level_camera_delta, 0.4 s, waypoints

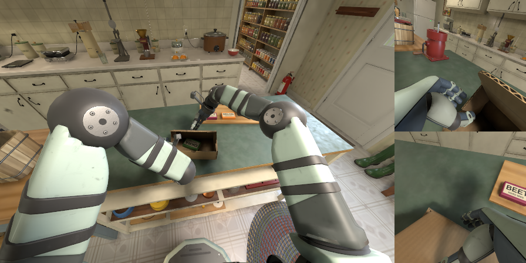R -26 447 472, -54 64 -55, -2 64 77, 81, tips 13 -11 103, 17 90 104, 3 90 105, -10 90 102. L -119 445 385, 31 48 82, 95 -12 -29, 26, tips 12 -20 104, 18 -59 106, 3 -58 105, -10 -59 102. Base. Camera 545, 0 71 71, 100 0 0

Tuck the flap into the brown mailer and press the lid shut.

R500499500500500500500t500502500i500499500m500499500r500500500 L494486479499526483499t500500500i500500500m500500500r500500500 B500500500
